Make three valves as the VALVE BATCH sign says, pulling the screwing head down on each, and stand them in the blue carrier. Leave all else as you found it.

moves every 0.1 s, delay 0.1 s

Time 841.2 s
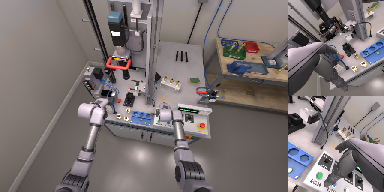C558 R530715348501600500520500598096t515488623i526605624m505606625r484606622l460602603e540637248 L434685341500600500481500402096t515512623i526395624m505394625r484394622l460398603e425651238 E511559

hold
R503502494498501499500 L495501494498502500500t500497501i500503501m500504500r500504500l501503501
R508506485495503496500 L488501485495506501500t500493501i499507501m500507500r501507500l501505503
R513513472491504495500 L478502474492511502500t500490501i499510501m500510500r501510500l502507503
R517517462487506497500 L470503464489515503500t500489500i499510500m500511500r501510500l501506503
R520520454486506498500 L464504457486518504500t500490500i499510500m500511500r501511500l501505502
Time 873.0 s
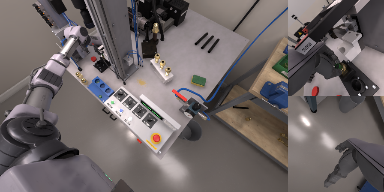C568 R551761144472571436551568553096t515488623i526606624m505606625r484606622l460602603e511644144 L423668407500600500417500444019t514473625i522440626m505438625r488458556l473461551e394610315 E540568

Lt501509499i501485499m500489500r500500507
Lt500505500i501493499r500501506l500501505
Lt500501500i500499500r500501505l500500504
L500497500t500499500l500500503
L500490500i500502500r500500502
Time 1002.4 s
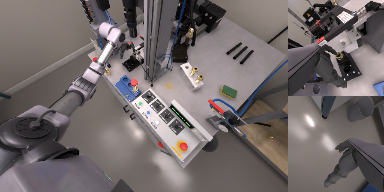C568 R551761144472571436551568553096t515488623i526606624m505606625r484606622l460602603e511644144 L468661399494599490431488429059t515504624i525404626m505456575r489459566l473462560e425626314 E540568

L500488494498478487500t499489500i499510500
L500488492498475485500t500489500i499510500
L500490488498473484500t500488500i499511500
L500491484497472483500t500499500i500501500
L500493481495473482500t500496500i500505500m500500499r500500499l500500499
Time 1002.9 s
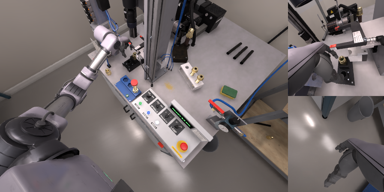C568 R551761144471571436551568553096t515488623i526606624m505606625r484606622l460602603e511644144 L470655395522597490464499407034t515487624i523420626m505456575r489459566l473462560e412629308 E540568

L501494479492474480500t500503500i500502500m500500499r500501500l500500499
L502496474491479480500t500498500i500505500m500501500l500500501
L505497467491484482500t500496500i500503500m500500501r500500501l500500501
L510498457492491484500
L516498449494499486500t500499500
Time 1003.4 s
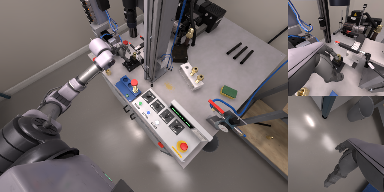C568 R551761144471571436551568553096t515488623i526606624m505606625r484606622l460602603e511644144 L472651382556583495505490401029t515485624i523425626m505457574r489460566l473462560e395629297 E540568

L521498444497507490500t500497499i500505499m500500499r500500499l500500499
L524498443502514495500t500499500i500501500r500501500
L525500446509521501500t500498500i500502500r500501500
L525502450515527505500i500498501r500500501
L522504459520527508500m500500501l500500501
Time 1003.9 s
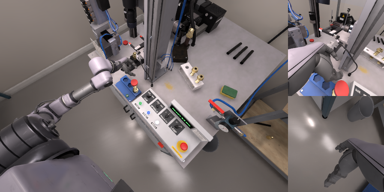C568 R551761144472571436551568553096t515488623i526606624m505606625r484606622l460602603e511644144 L483650353564575485488491401024t515481624i523428625m505457574r489461566l473462559e388633282 E540568

L518505469524524509500
L514507477526522509500
L511508482526519509500
L508508486525517510500
L508508488523515510500
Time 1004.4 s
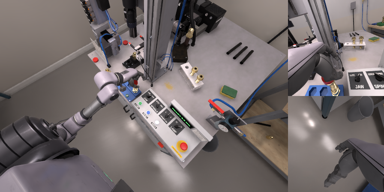C568 R551761144472571436551568553096t515488623i526606624m505606625r484606622l460602603e511644144 L491653337546589498447526419024t515481624i523427626m505457575r489460567l473462560e403646262 E540568

L506506491519511508500
L505505493515508506500
L502503496509505503500
hold
hold
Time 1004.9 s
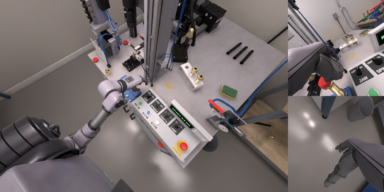C568 R551761144472571436551568553096t515488623i526606624m505606625r484606622l460602603e511644145 L494657333536591519429540442024t515481624i523427626m505457575r489460567l473462560e413650249 E540568

hold
hold
Lt500503501i500495501m500500504
Lt500512502i501484502m500498520
Lt500521501i502478500m500477541
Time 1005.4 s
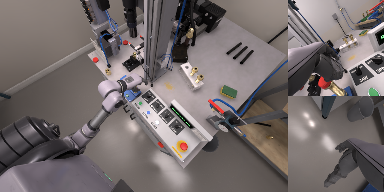C568 R551761144472571436551568553096t515488623i526606624m505606625r484606622l460602603e511644144 L494657333536591519429540442025t515481624i523426626m505457576r489460567l473462560e413650249 E540568

Lt500523499i503474497m500445544
Lt500517498m500447529
Lt500512497m500464509
Lm500484500
Lm500491500
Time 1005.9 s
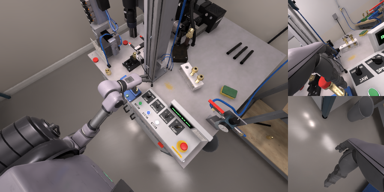C568 R551761144472571436551568553096t515488623i526606624m505606625r484606622l460602603e511644144 L494657333536591519429540442095t515508624i526395625m505403626r489460567l473462560e413650249 E540568

Lm500494500
Lt500501500
hold
hold
B502499499
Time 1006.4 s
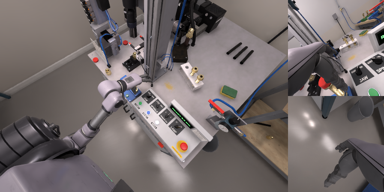C568 R551761144472571436551568553096t515488623i526606624m505606625r484606622l460602603e511644144 L494657333536591519429540442096t515513623i526395624m505394626r489460567l473462560e413650249 E540568

B509493490
L501500500 B521485477
L504500500500500500500 B532477465
B537474461
B534476464
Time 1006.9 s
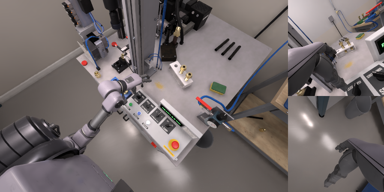C568 R551761144472571436551568553096t515488623i526606624m505606625r484606622l460602603e509644144 L494657333536591519429540442096t515512623i526395624m505394626r489460567l473462560e410650247 E540568

B524483475
B510493489
hold
hold
hold
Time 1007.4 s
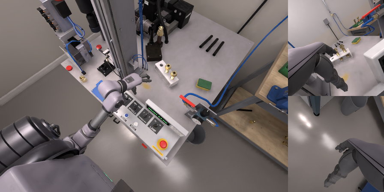C568 R550761144471571436551568553096t515488623i526606624m505606625r484606622l460602603e511644145 L493657333536591519429540442096t515512623i526395624m505394626r489460567l473462560e414650249 E540568

hold
hold
hold
L507501509499498498500t500494502i500502501m500502500
L516501519497495497500t500490502i499505501m500505500
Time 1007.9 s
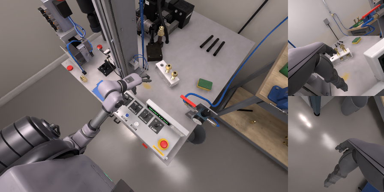C568 R550761144472571436551568553096t515488623i526606624m505606625r484606622l460602603e511644145 L494657333536591519429540442096t515512623i526395624m505394626r489460567l473462560e413650249 E540568

L524501530496492496500t500488501i499508501m500509500
L529502538495489495500t500488500i499510500m500510500
L533503543494486494500t500491500i499510500m500511500
L536503545493483496500t500491500i499510500m500511500
L537504547490482499500t500490500i499510500m500511500
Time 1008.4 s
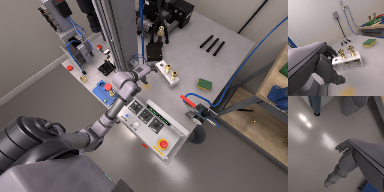C568 R551761144472571436551568553096t515488623i526606624m505606625r484606622l460602603e511644144 L509658352541590518446539426073t515495625i525409626m505407626r489460567l473462560e433652260 E540568

L538505547487481502500t500489500i499511500m500511500
L535507544484483505500t500490500i499511500m500511500
L532510538482485507500t500501500i500500499m500501500
L525512528483490508500t500496499i500502499m500503499r500500498l500500499
L518514518487495507500t500500499i500503500m500503500r500500499
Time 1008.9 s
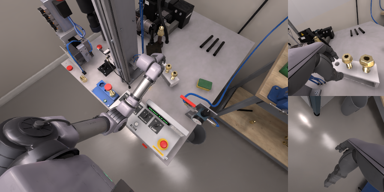C568 R551761144472571436551568553096t515488623i526606624m505606625r484606622l460602603e511644144 L527663374531595502469512406050t515485625i523420625m505420626r489460567l473462560e462643280 E540568

L510517509493499505500t500496500m500505500
L504518504497500503500t500501500i500501500m500501500r500500501
L501512501t500495500i500501500m500502500r500499500
L500504500t500499500i500502500r500500501
Lt500498500i500501500
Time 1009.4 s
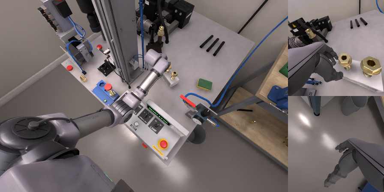C568 R551761144472571436551568553096t515488623i526606624m505606625r484606622l460602603e511644145 L531670377525597492471500404042t515481624i523424625m505424625r489460566l473462559e469636289 E540568

Lt500495499i500504500m500504499r500500499l500500499
Lt500501500i500501500m500501500r500500499l500500501
Lr500500499l500500501
Li500499500m500498500r500500501
L499499501t500501500i500499500m500499500
hold
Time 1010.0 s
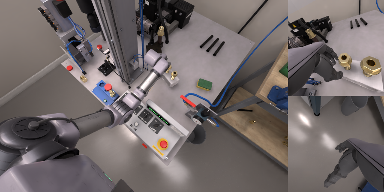C568 R551761144472571436551568553096t515488623i526606624m505606625r484606622l460602603e511644144 L531670377525597492471500404040t515481624i523426625m505426625r489460566l473462560e469636289 E540568

hold
hold
L512508495t500498500i500502500m500502500
L522514491t500495500i500505500m500505500
L521513491
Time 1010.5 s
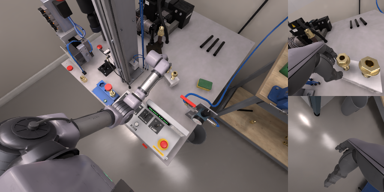C568 R550761144471571436551568553096t515488623i526606624m505606625r484606622l460602603e511644144 L534672376525597492471500404038t515480624i523427625m505427625r489460566l473462560e470636288 E540568

L512507496t500496500i500505500m500505500
L504503499t500497500i500505500m500505500
Lt500497500i500505500m500505500
L500500500t500497500i500505500m500505500
Lt500496500i500505500m500505500
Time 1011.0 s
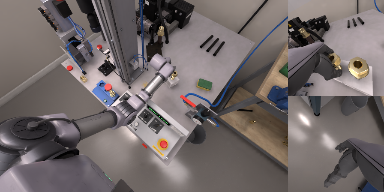C568 R551761144472571436551568553096t515488623i526606624m505606625r484606622l460602603e511644144 L538675374525597492471500404024t515474624i522435625m505435625r489460566l473462560e474635287 E540568

Lt500496500i500505500m500505500
Lt500496500i500505500m500501500
Lt500493498i500503498m500503498r500500499l500500499
Lt502478493i499510496m500510495r500500497l500500498
Lt504467486i499516493m500516492l500500497
Lt503474490i499513495m500513494r500500497
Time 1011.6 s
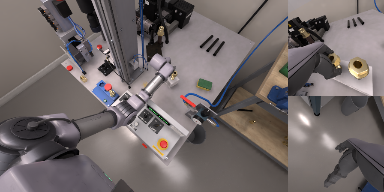C568 R551761144472571436551568553096t515488623i526606624m505606625r484606622l460602603e511644145 L538675374525597492471500404017t515470624i522439625m505438625r489460564l473462558e474635287 E540568

Li499514495m500514494r500500497l500500498
Ll500500498
L500499500r500500497l500500498
L500498500
L500496500t503474490i499515495r500499497l500499498
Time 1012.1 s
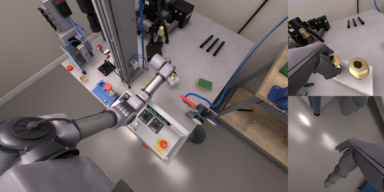C568 R551761144472571436551568553096t515488623i526606624m505606625r484606622l460602603e511644144 L538675374525597493471500404016t515469624i522439625m505438625r489460560l473462555e474635287 E540568

L500492500
L500487501t503470487i499517494m500516492r500499498l500499498
L501485501t504466484i498519492m500518491r500499498l500499498
L501483501t504464483m500519491
L500484500t505465483r500499499
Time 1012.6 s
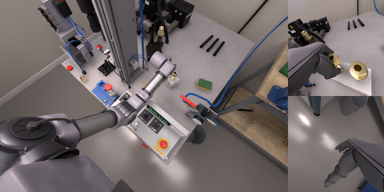C568 R551761144472571436551568553096t515488623i526606624m505606625r484606622l460602603e511644144 L539670374525597493471500404015t515469624i522439625m505438625r488458557l473461552e475634287 E540568

L500485500l500499499
L500486500
L500485500
L500484501
L499484500500501501500
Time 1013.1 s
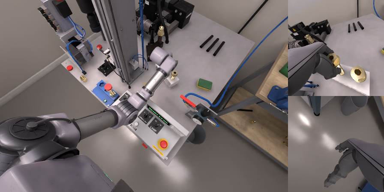C568 R551761144472571436551568553096t515488623i526606624m505606625r484606622l460602603e511644144 L538662374525597493471500404015t515469624i522439625m505438625r488457556l472460551e476633287 E540568

L494484495504505502500
L486485488509511503500
L476489478514517505500
L468493471518522506500
L461496466521525508500
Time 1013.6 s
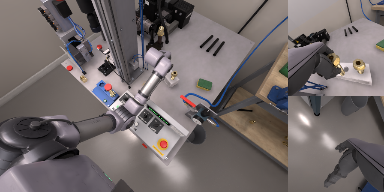C568 R551761144472571436551568553096t515488623i526606624m505606625r484606622l460602603e511644144 L531655368519598504453513413015t515469624i522439625m505438625r488457556l472460551e472638282 E540568

L456499464521527509500
L453501463519530509500
L450501464516532509500
L451501467511533509500
L453501470507535510500
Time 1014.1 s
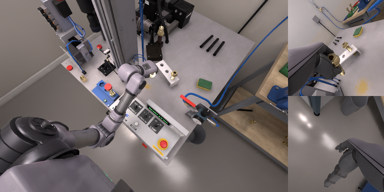C568 R551761144471571436551568553096t515488623i526606624m505606625r484606622l460602603e511644145 L506654350513594531414526457015t515469624i522439625m505439625r488457556l472460551e446651265 E540568

L455501473502536511500
L456500476499536512500
L458499480495534512500
L459498484492532511500
L460496489490529509500
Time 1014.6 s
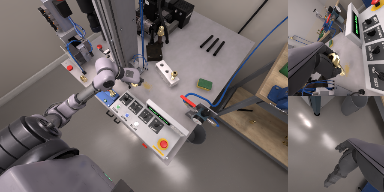C568 R550761144471571436551568553096t515488623i526606624m505606625r484606622l460602603e511644145 L483655336512596524402507519015t515469624i522439625m505439625r488457556l472460551e395637284 E540568

L460496494489527508500
L460494501489523506500
L459493507489522503500
L456492518492522500500
L454491526496524497500
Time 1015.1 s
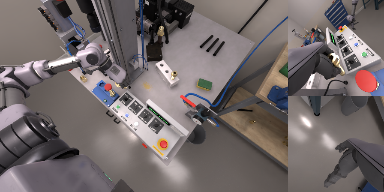C568 R551761144471571436551568553096t515488623i526606624m505606625r484606622l460602603e511644144 L461653334508600503421505562015t515469624i522439625m505439625r488457556l472460551e373595306 E540568

L450492532499524495500
L447495535502522493500
L445499538503515493500
L446501540502506494500
L451502541500491497500
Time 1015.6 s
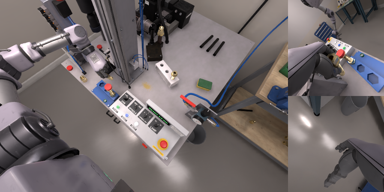C568 R551761144471571436551568553096t515488623i526606624m505606625r484606622l460602603e511644144 L434651352520598499449511586015t515469624i522439625m505439625r488457556l472460551e373584311 E540568

L455502544498478500500
L465502541496470503500
L474501538494465504500
L483500535493462505500
L490499531492463505500
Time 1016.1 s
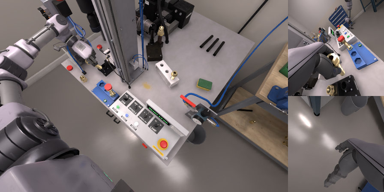C568 R551761144472571436551568553096t515488623i526606624m505606625r484606622l460602603e511644144 L416652373518598501416514553015t515469624i522439625m505439625r488457556l472460551e375588312 E540568

L494499529491464506500
L498498528490464506500
L502498525491466505500
L505498522492467505500
L508497519492469505500
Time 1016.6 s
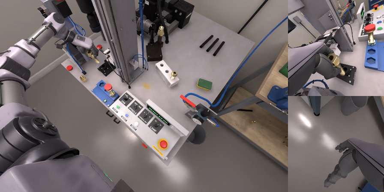C568 R551761144472571436551568553096t515488623i526606624m505606625r484606622l460602603e511644144 L415652386509599492401508491015t515469624i522439625m505439625r488457556l472460551e376589313 E540568

L510496518493470504500
L512496518495470501500
L514496518495469499500
L514496516495471497500
L513497514495474495500
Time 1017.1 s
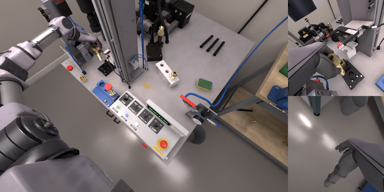C568 R551761144472571436551568553096t515488623i526606624m505606625r484606622l460602603e511644145 L422651394512598485420500440015t515469624i522439625m505439625r488457556l472460551e375588312 E540568

L511498511497482495500
L511499507499490497500
L507499504
hold
hold
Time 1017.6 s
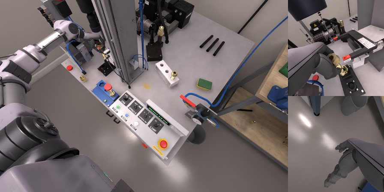C568 R551761144472571436551568553096t515488623i526606624m505606625r484606622l460602603e511644145 L427651397521597484435502424015t515469624i522439625m505439625r488457556l472460551e376592311 E540568

hold
hold
L502499501
L505499501501500500500
L506500501
L506500501501499501500
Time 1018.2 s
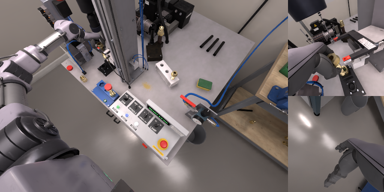C568 R551761144472571436551568553096t515488623i526606624m505606625r484606622l460602603e511644144 L428651398521597485435502424015t515469624i522439625m505439625r488457556l472460551e376593311 E540568

L505499502
L505499502
L505499502
L505500502
L505501502
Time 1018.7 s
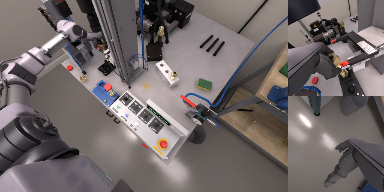C568 R551761144472571436551568553096t515488623i526606624m505606625r484606622l460602603e511644144 L431651398520597486436502423015t515469624i522439625m505439625r488457556l472460551e378596311 E540568

hold
L501502501
L500502501
L500502500
L500502500
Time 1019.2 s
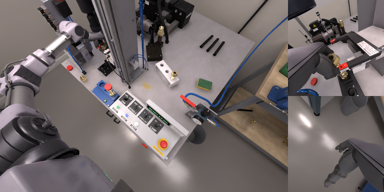C568 R551761144472571436551568553096t515488623i526606624m505606625r484606622l460602603e511644145 L432653399520597486436502423015t515469624i522439625m505439625r488457556l472460551e380599311 E540568

L499502501
L499501501
L500499500
hold
hold
